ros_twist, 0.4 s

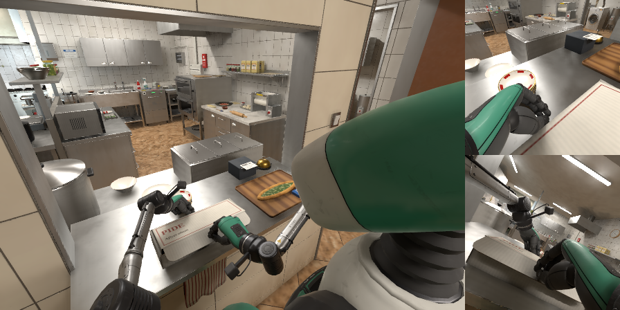R 432 7 85, 65 18 -74, 75 -4 66, 0, tips 16 46 123, 24 52 126, 5 47 123, -10 43 55, -22 43 50. L 622 2 39, -22 -50 -84, -94 35 4, 0, tips 15 -44 124, 24 -52 125, 6 -52 125, -10 -42 60, -22 -41 55. Base. Camera -13 246 606, 74 -52 -42, -58 -82 0

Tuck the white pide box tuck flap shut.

right_twist: {linear: {x: -0.071, y: 0.024, z: 0.058}, angular: {x: 0.03, y: 0.64, z: 0.00}}
right_gripper: {position: 0.000}
right_thumb: {thumb_x: -0.003, thumb_y: -0.015, thumb_z: 0.004}
right_index: {index_x: 0.003, index_y: 0.008, index_z: 0.005}
right_middle: {middle_x: 0.000, middle_y: 0.007, middle_z: 0.003}
right_ring: {ring_x: 0.000, ring_y: -0.004, ring_z: 0.008}
right_little: {little_x: 0.002, little_y: -0.006, little_z: 0.010}
left_twist: {linear: {x: 0.000, y: 0.000, z: 0.000}, angular: {x: 0.00, y: 0.00, z: 0.00}}
left_gripper: {position: 0.000}
left_thumb: {thumb_x: 0.000, thumb_y: 0.000, thumb_z: 0.000}
left_index: {index_x: 0.000, index_y: 0.000, index_z: 0.000}
left_middle: {middle_x: 0.000, middle_y: 0.000, middle_z: 0.000}
left_ring: {ring_x: 0.000, ring_y: 0.000, ring_z: 0.000}
left_little: {little_x: 0.000, little_y: 0.000, little_z: 0.000}
cmd_vel: {linear: {x: 0.000, y: 0.000}, angular: {z: 0.000}}
